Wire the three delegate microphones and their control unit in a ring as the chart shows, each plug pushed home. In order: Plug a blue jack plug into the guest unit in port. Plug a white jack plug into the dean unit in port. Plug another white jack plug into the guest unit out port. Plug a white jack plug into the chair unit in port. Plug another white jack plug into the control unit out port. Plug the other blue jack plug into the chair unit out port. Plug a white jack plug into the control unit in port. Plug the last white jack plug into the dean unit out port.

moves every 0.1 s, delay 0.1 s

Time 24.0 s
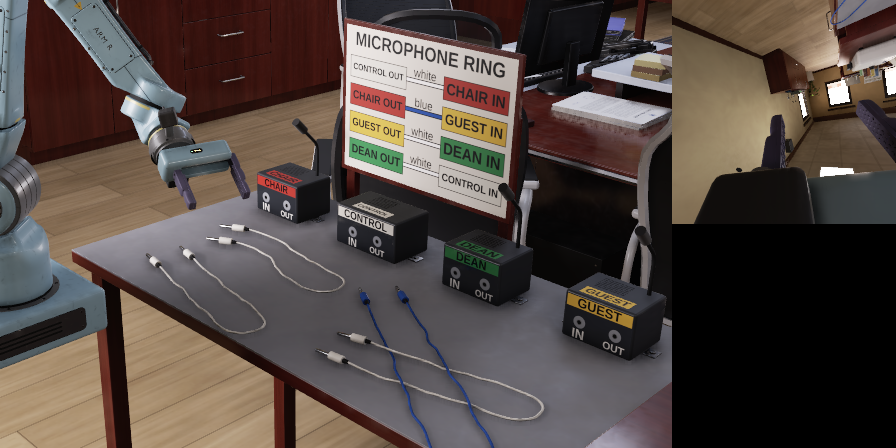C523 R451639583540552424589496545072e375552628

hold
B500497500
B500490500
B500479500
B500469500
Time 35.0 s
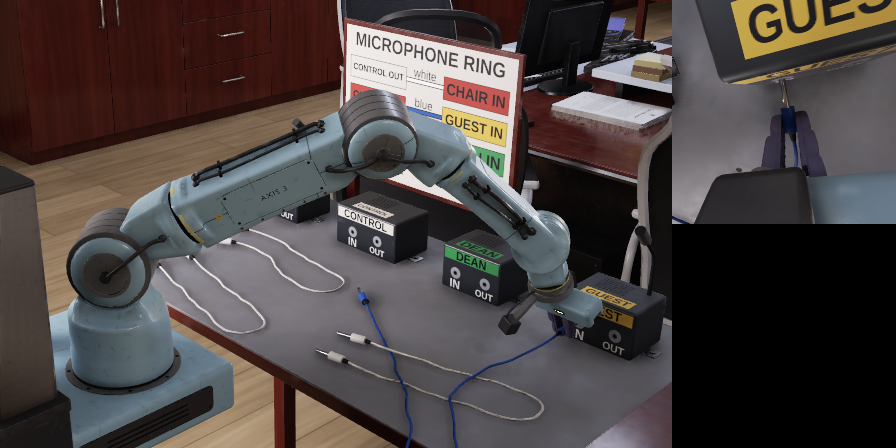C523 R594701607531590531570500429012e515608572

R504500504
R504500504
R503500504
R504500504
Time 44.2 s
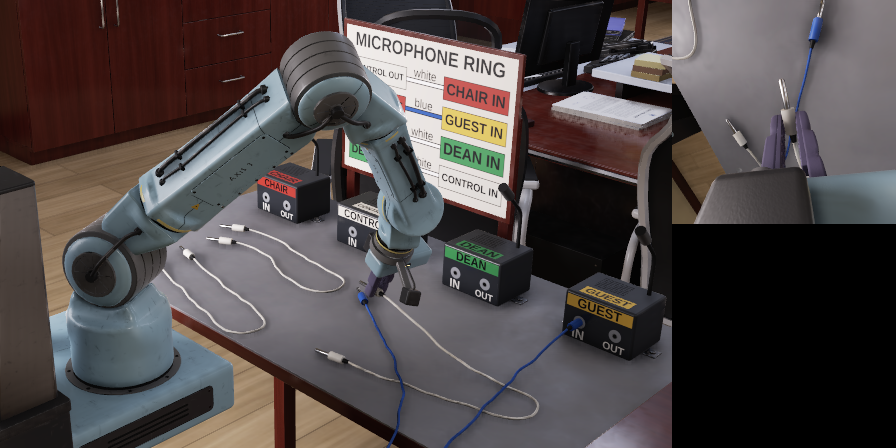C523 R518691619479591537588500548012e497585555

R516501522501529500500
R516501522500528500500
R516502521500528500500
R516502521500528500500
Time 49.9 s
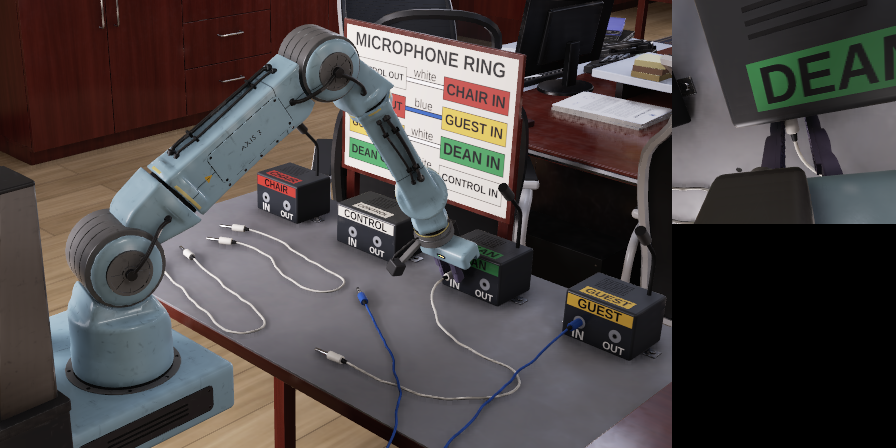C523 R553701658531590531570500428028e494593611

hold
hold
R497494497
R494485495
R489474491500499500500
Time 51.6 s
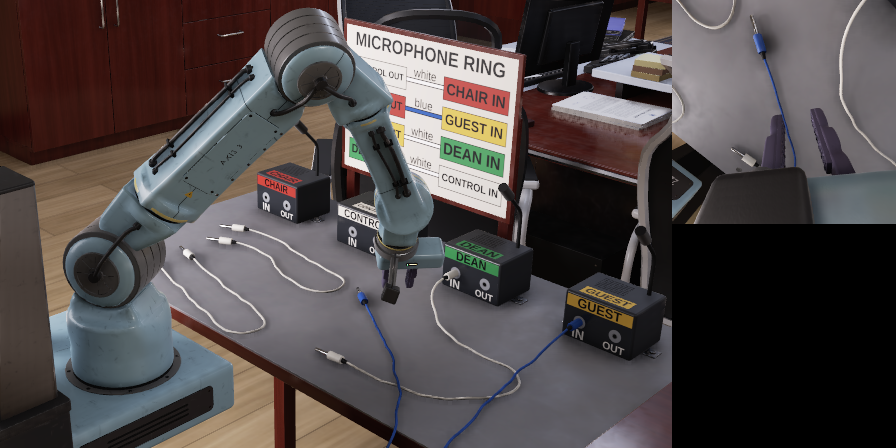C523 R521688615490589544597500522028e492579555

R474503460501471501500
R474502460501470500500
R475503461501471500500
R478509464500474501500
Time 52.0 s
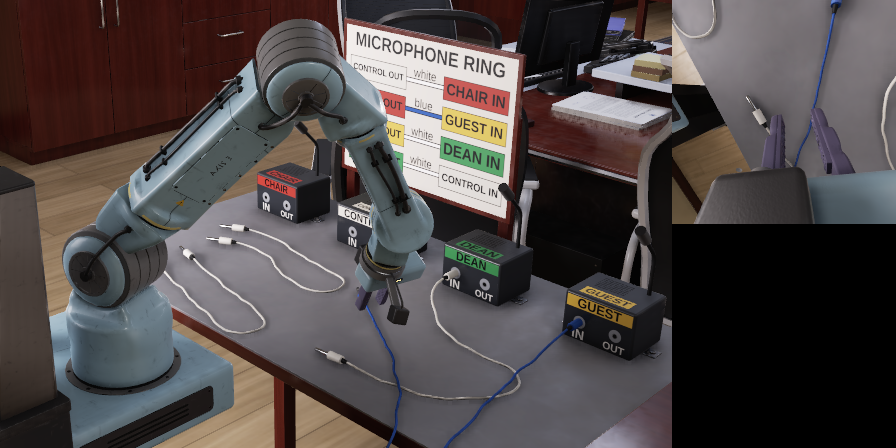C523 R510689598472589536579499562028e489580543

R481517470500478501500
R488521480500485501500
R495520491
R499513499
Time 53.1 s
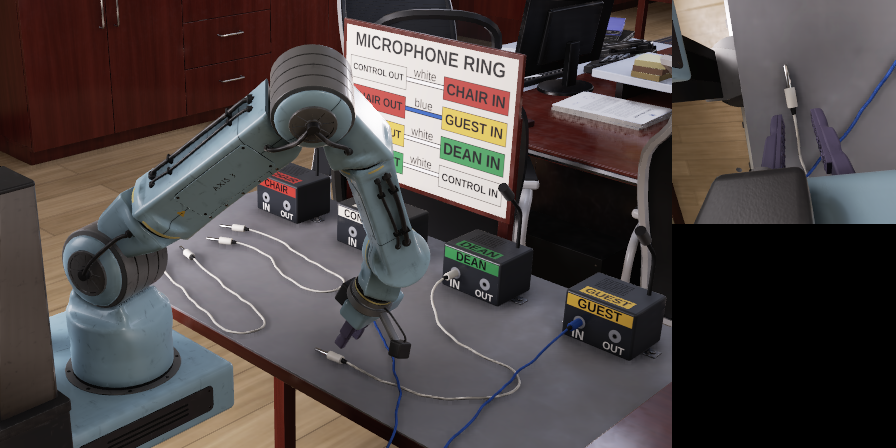C523 R504699589464589529563500577028e493586539

R495513503
R493517505
R493518506
R495516506
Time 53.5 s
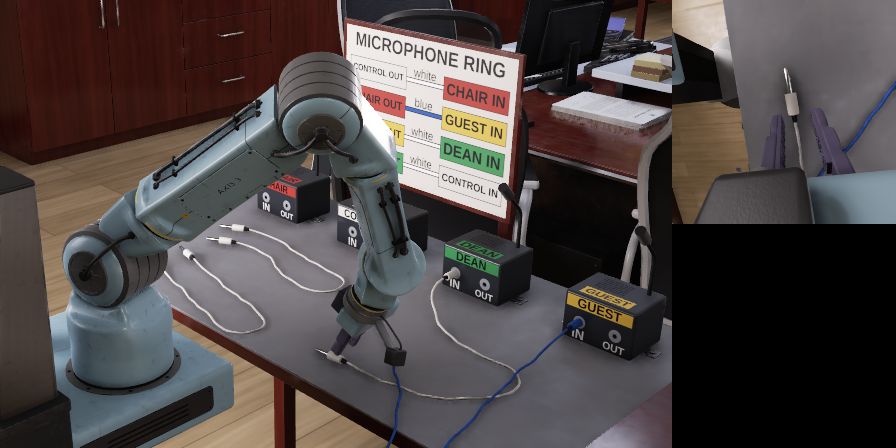C523 R502704590464589529563500577028e498590540

R497511505
R498506503
R499502501
hold
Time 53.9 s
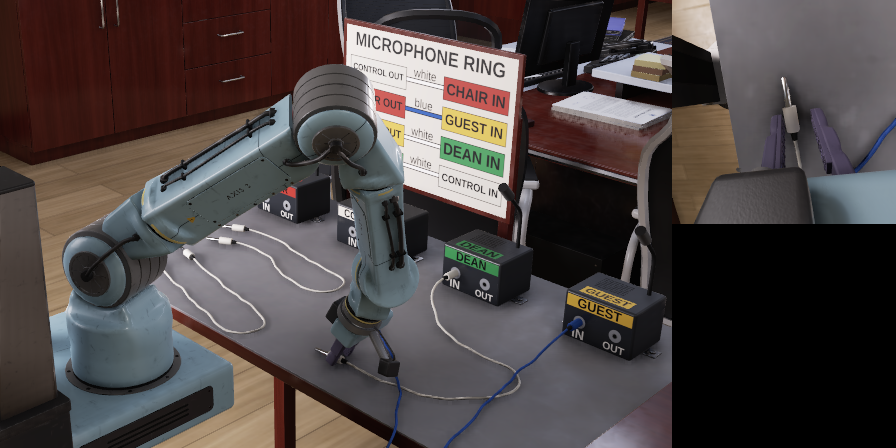C523 R501709592464589529563500578028e500592541

hold
R500500500500500499473
hold
hold
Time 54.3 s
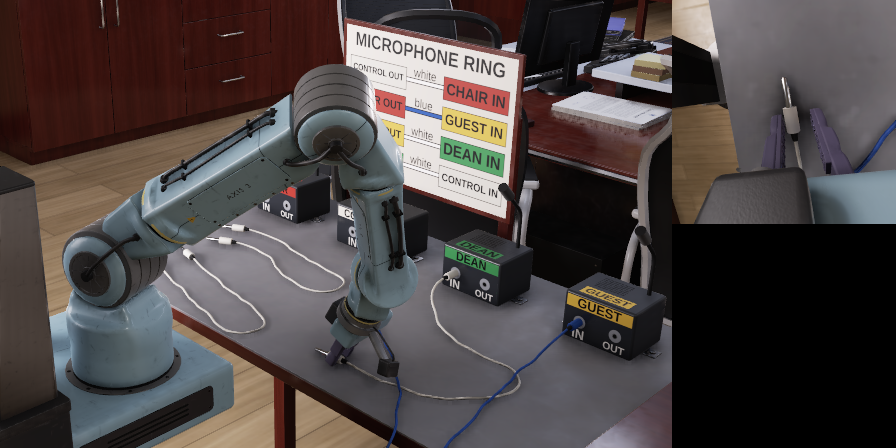C523 R501709592465589529563500578019e500592542

hold
hold
hold
hold
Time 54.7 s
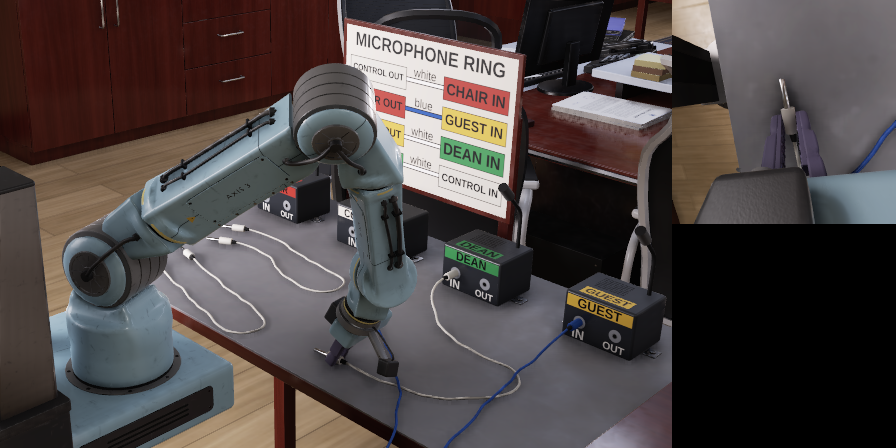C523 R501709592465589529563500578012e500592542

hold
R501493500
R501484500
R502473500500501500500
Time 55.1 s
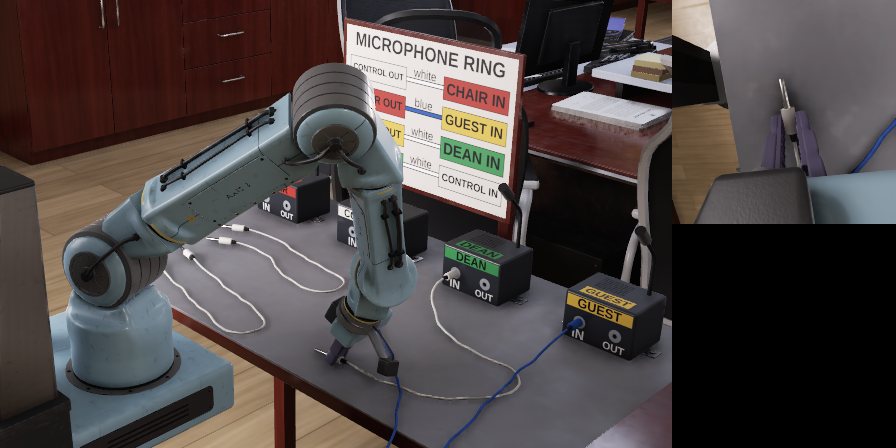C523 R501706592465589529563500578012e498590541

R507466500500503501500
R521466499500510501500
R535473499500518500500
R547485500500524500500
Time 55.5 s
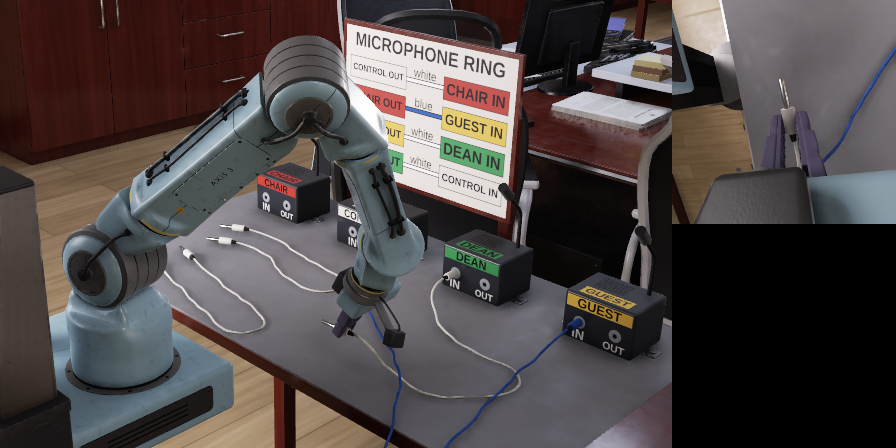C523 R507693592468589533571500570012e489582539

R553496500500526500500
R555502499500527500500
R556502499500528500500
R556502499500528500500
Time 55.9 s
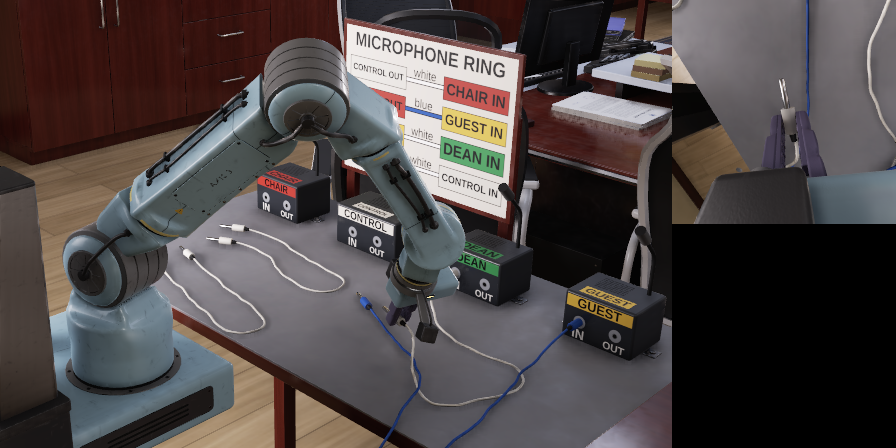C523 R530690592483589542593500537012e494586539

R556503498500528500500
R556503498499528500500
R556503498499528500500
R557502498499528499500
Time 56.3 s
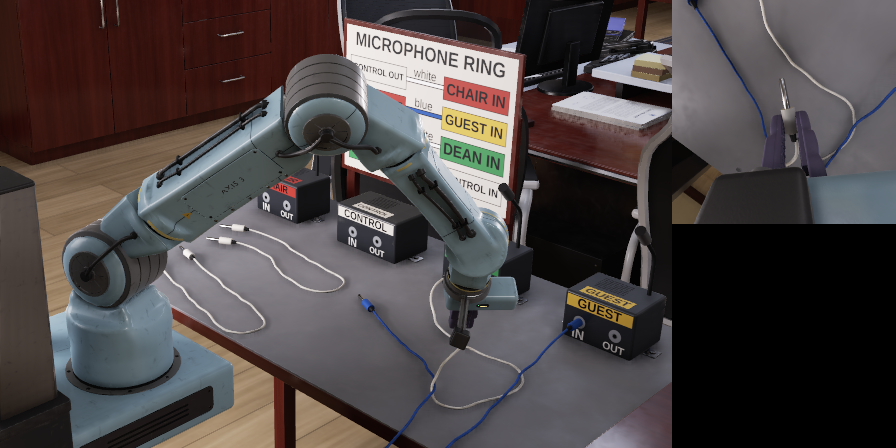C523 R555691591501589545600501496013e500591544

R556503497499528499500
R556503497499528500500
R556503498500528500500
R555506499500527500500
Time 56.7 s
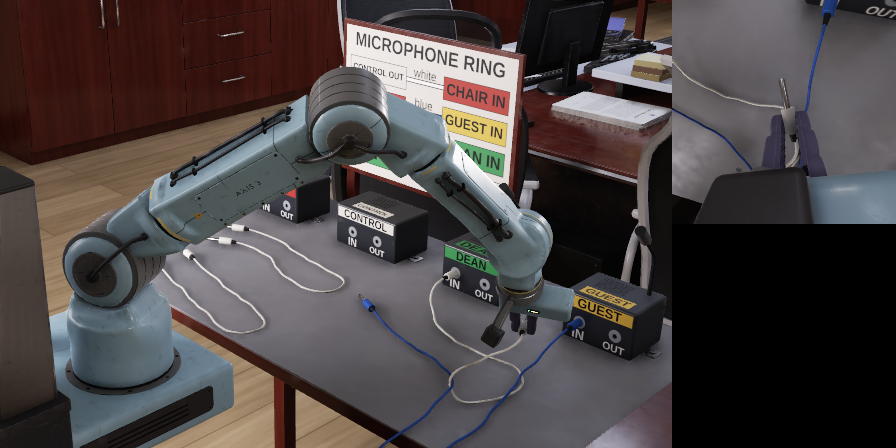C523 R579692590519589540589501455013e507598554

R552510501499524500500
R540515506499517500500
R528519510499510499500
R517519509
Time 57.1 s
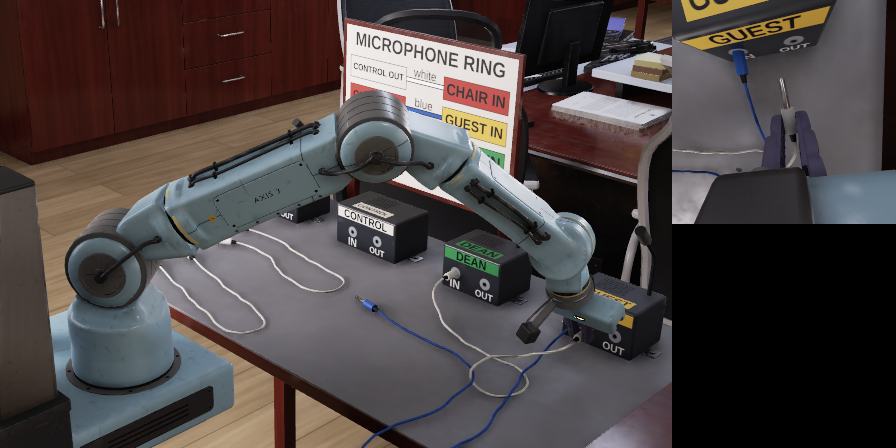C523 R599696591530590533572501430012e515610565

R510516508
R504508504500500500500
R501503502
hold
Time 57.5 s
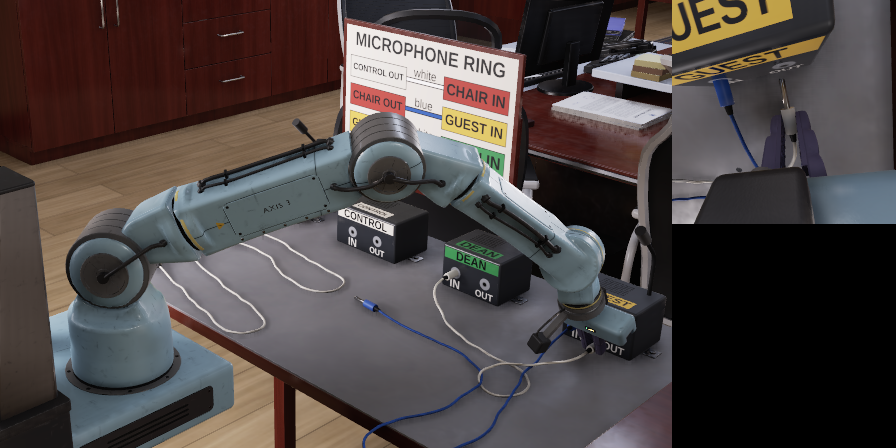C523 R603701594531590532570501429012e517614567

hold
hold
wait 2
R501500500
R503499500
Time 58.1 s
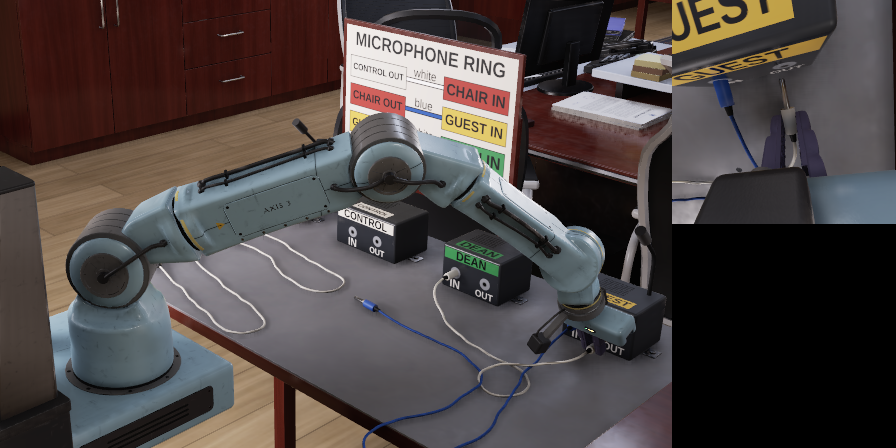C523 R603702594531590532570501429012e517614567

R505499501
R506499501499500500500
R505500502
R504499504
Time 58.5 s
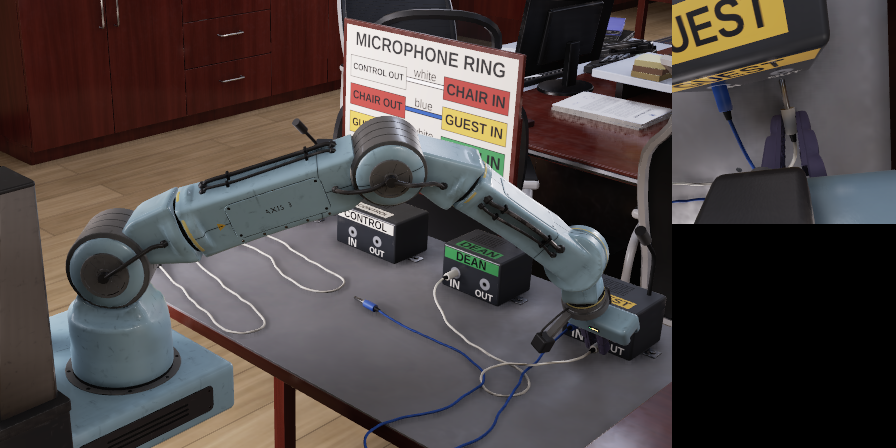C523 R605701594531590531570500429012e518616568

R504500504
R504500504
R504500504
R504501504
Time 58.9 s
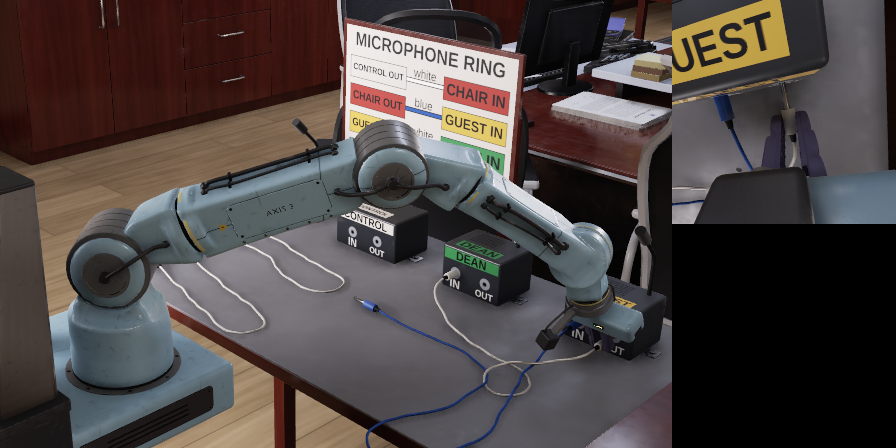C523 R607701596531590531570500429012e519618570

R504501504
R504501504
R505501505
R505501506
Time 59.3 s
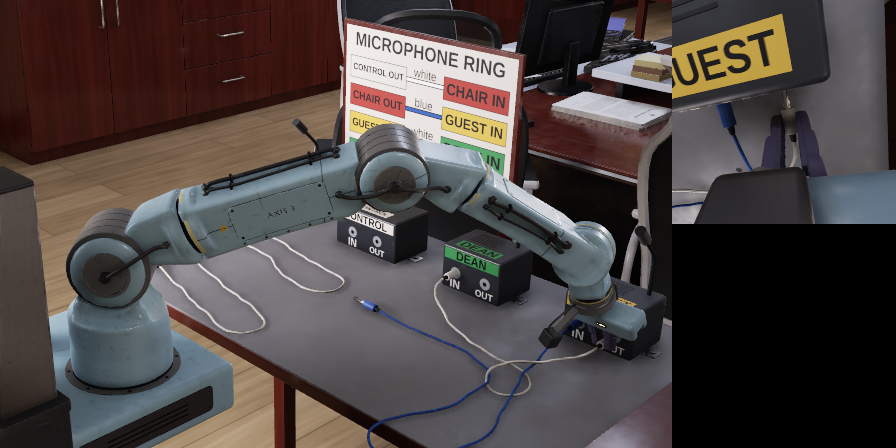C523 R608701598531590531570500429012e520620571

R505501505
R505501506
R506501506
R507501508
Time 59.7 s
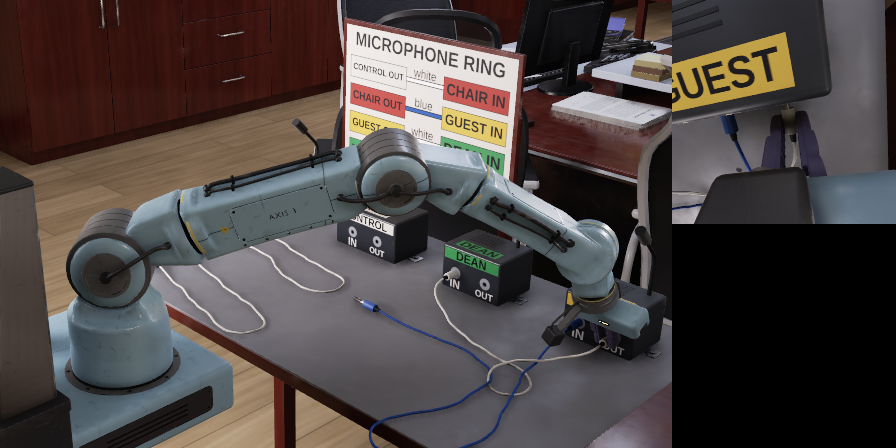C523 R609701599531590531570500429012e520622572

R508501508
R507501507
R506501506
hold
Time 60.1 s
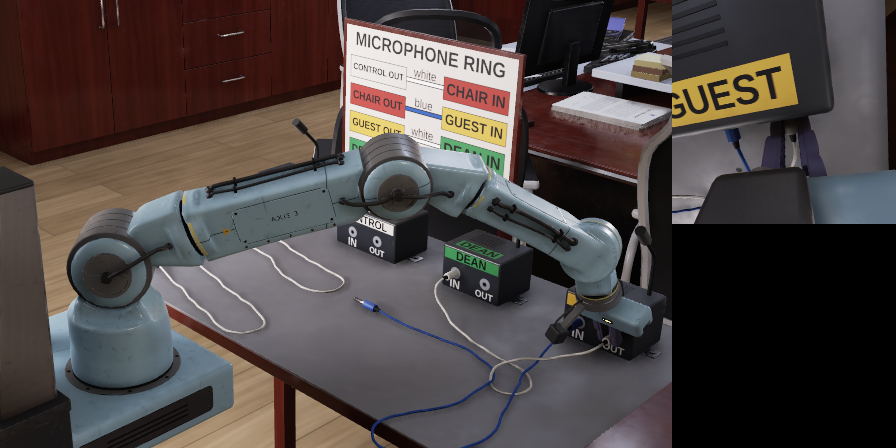C523 R611701600531590531570500429012e521624574

hold
R503501503
R502501502
R500501501
R499501500
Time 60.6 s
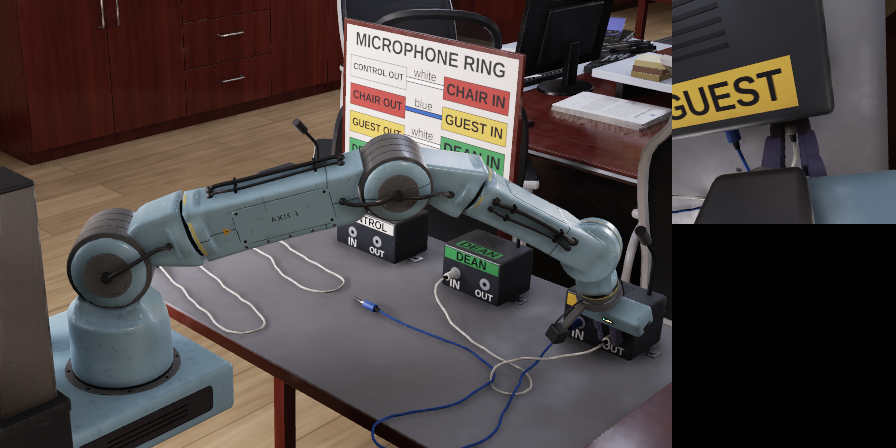C523 R611701600531590531570500429012e521623573

hold
hold
hold
R499501499500500500515
hold
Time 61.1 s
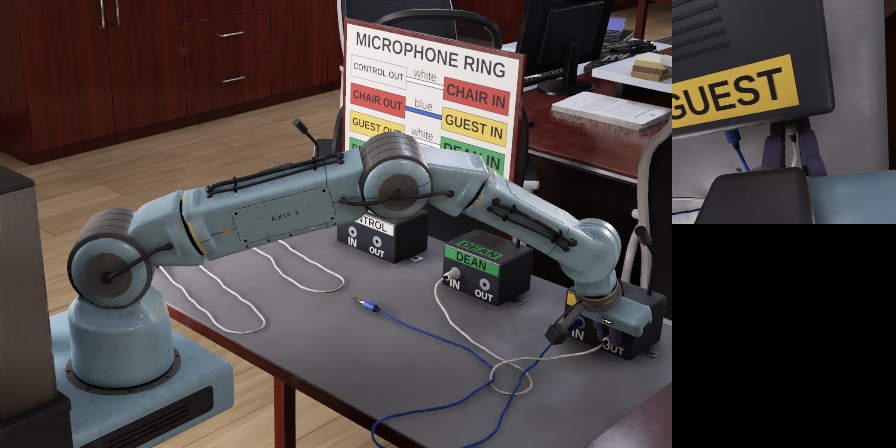C523 R610701600532590531570500429018e520623573

hold
hold
hold
hold
R498493498
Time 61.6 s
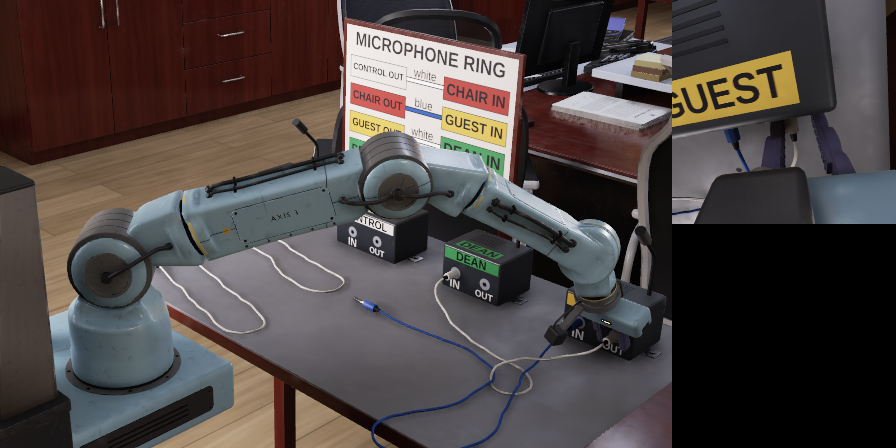C523 R610701600532590531570500429028e520623573

R494485496
R488475495500499500500
R482471497500497500500
R472474508500493500500
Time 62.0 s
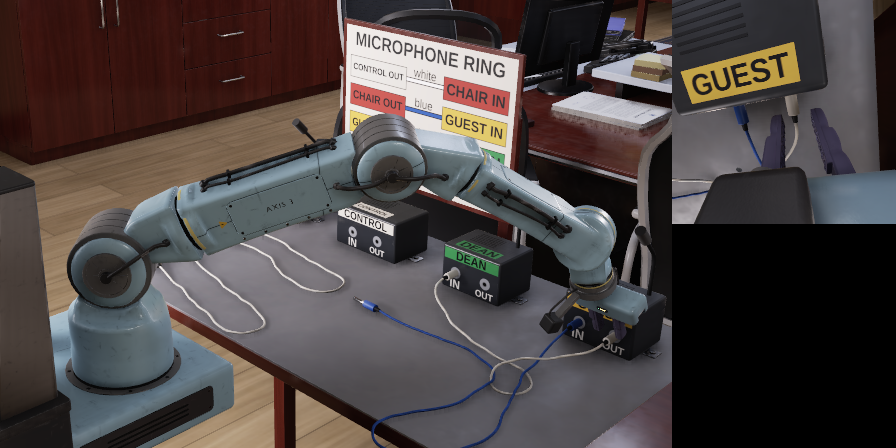C523 R606692598531590532572500430028e516612571

R462481521500488500500
R456490533500484500500
R454497538500482501500
R453501541500480501500e488481508
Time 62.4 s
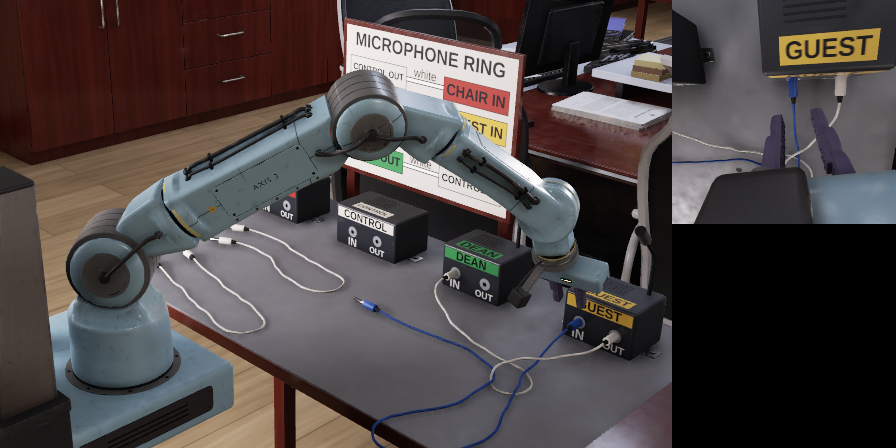C523 R587687611523590538585500447028e509598571

R453501541500480500500
R452501541500481500500
R452501541500481500500
R453500540501481500500
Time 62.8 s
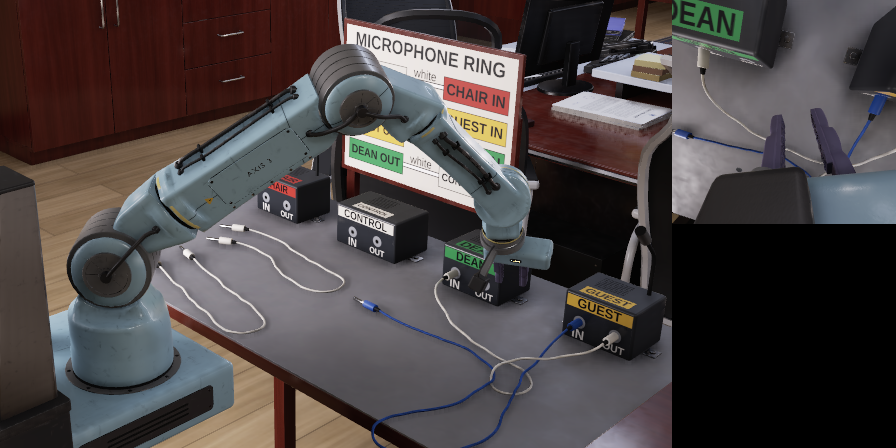C523 R564687631510590543598499478028e504592575

R453500540501481501500
R453501540500481501500
R453501540500481500500
R453500539500481500500
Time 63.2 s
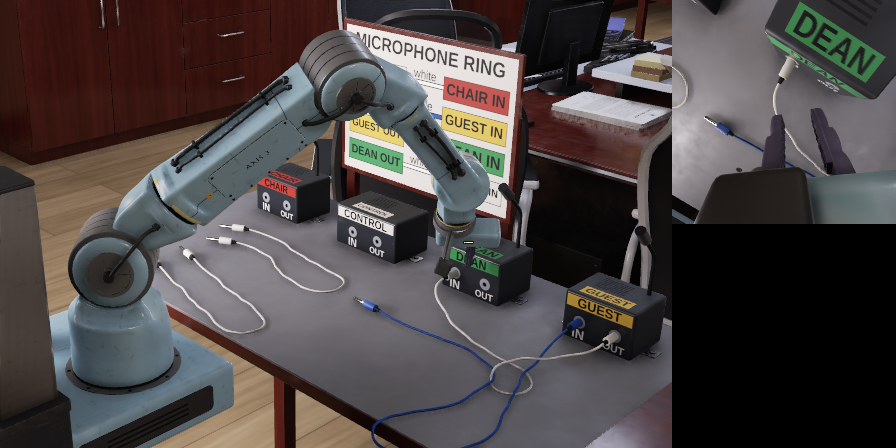C523 R546688646499589545600500503028e501589581

R454501539500482500500
R453501540500482501500
R453501539500481501500
R453501539501481500500
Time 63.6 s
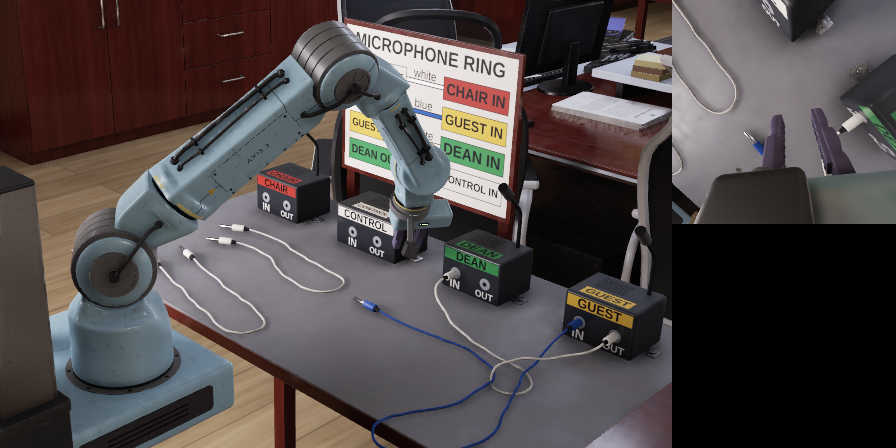C523 R525688663486590542595500531028e499589590

R453501539501481500500
R453500538500481500500
R453500539500482500500
R454500539500482500500
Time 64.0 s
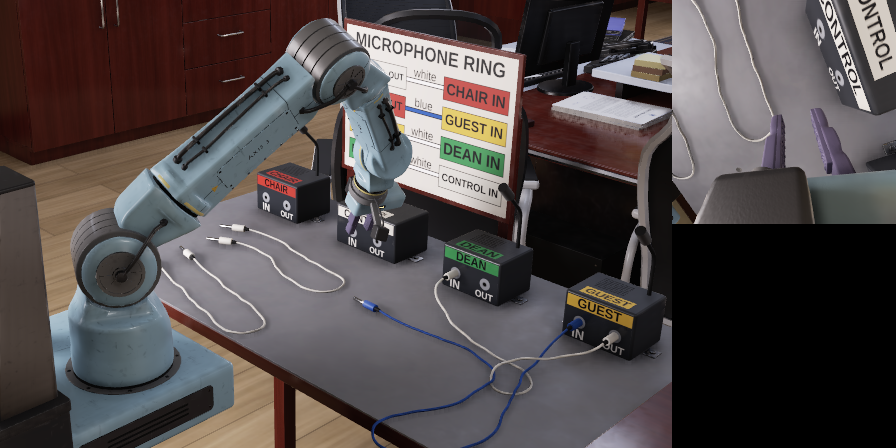C523 R504688681475589537582500557028e496590603

R454501538500481500500
R454501538500481501500
R454500538500482501500e485511536
R454501538501482500500
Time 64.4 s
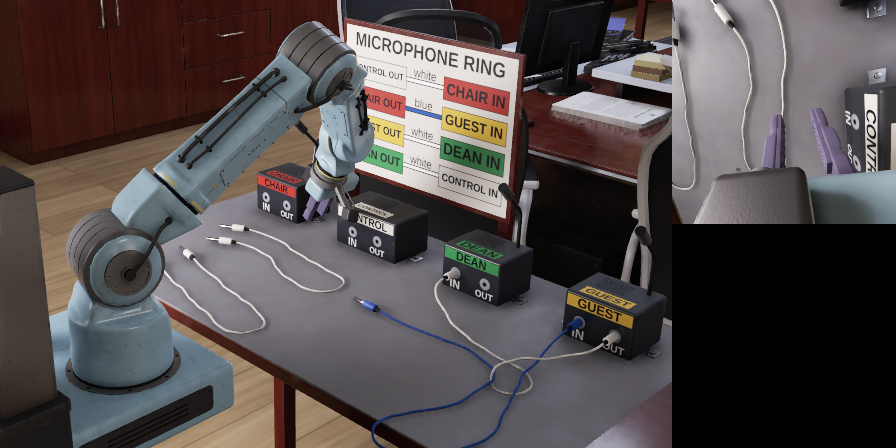C523 R484689698464589528563501578028e491595618

R454500538501481500500
R455501538500481500500
R456502537500482500500
R462510531500486500500
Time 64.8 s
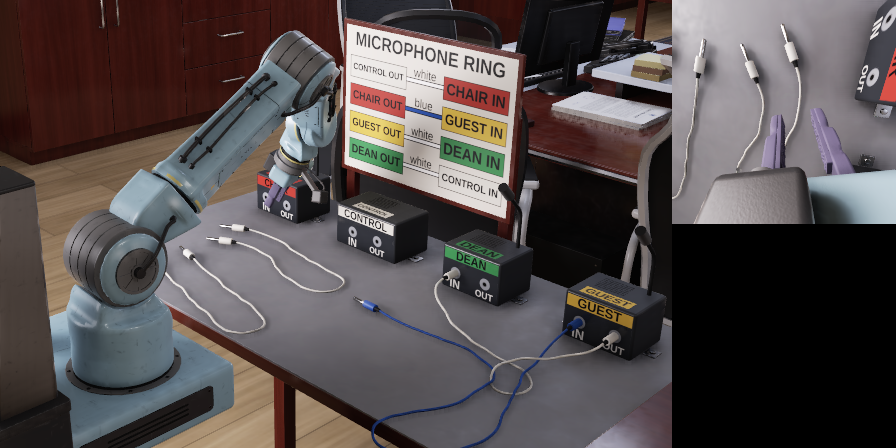C523 R464689714458589517538500593028e482603635

R472519523500489500500
R485521512
R495517504501498500500
R501509500
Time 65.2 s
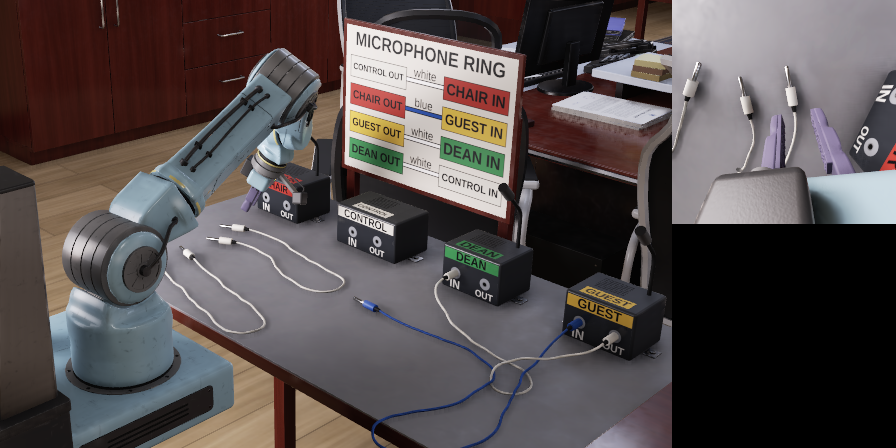C523 R456697721457589512528500596028e479612643

hold
hold
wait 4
R499501500
R498503501
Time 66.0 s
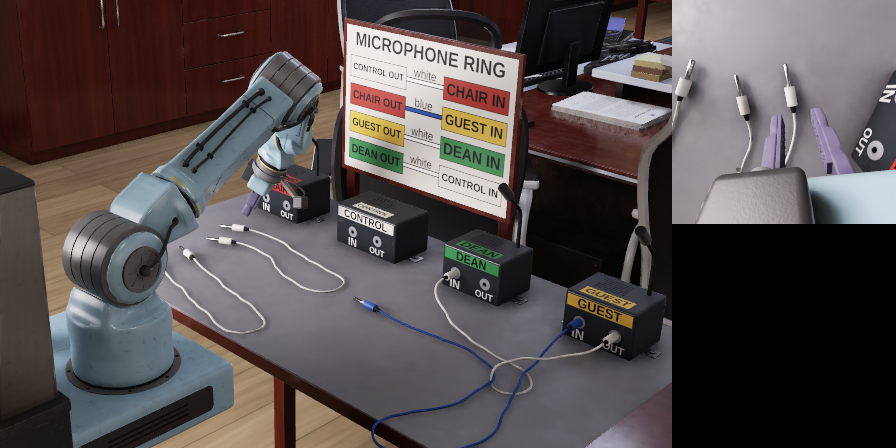C523 R456698721457589513528500596028e479612643

R498505501
R498505501
R498505501
R498505502
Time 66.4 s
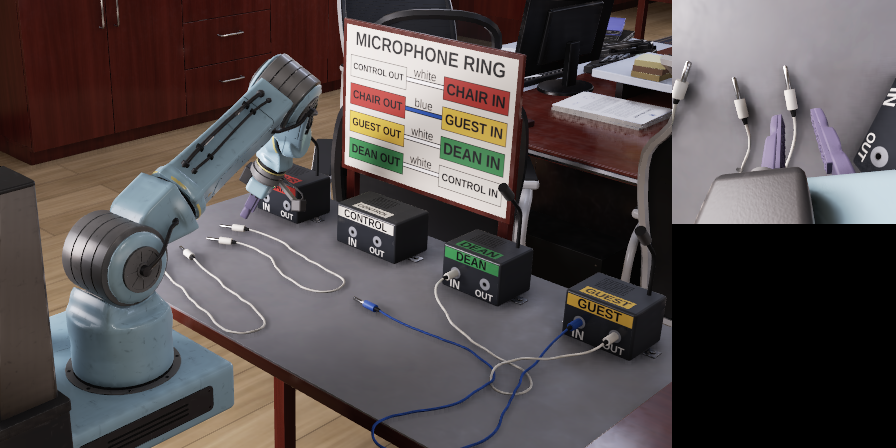C523 R455700721457589513528500596028e479613644

R498505501
R498505501
R498505501
R498505501
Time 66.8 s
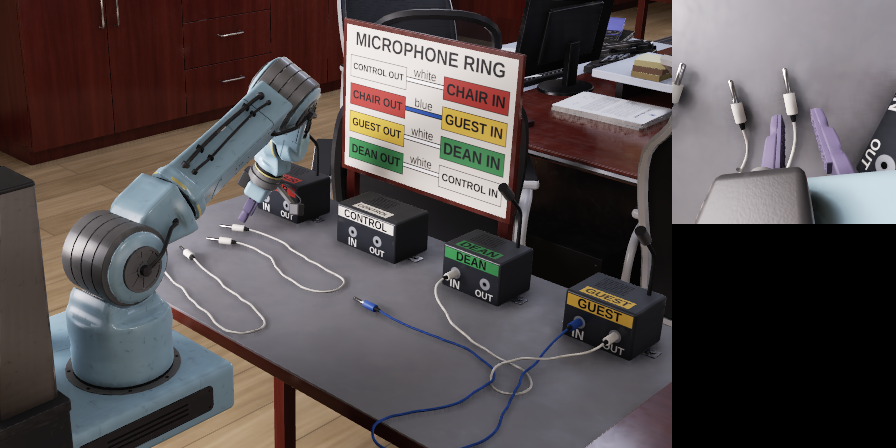C523 R454702722457589513528500596028e479615645

R497505501
R497505501
R498505501
R498505500
